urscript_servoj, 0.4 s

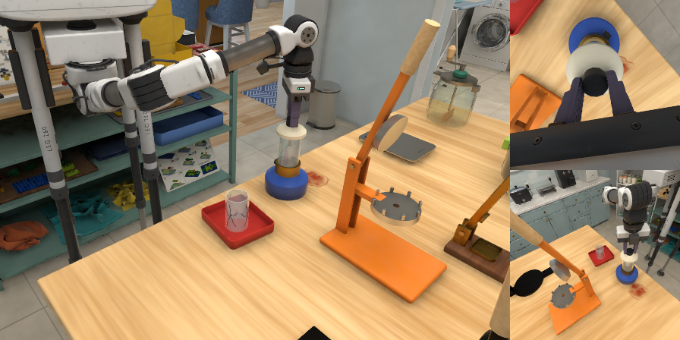R joints -9 109 -78 74 -74 106 -163, 621 428 1120, -1 2 -100, -94 34 2, 30. Torso joints 628. Camera 1431 -127 1565, -74 41 -53, 46 89 4
servoj([-0.1498, 1.9047, -1.3594, 1.2863, -1.2852, 1.8418, -2.8477])
rq_move(185)
set_torso([0.628])

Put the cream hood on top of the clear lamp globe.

servoj([-0.1466, 1.8987, -1.3623, 1.2953, -1.2887, 1.8354, -2.8446])
rq_move(208)
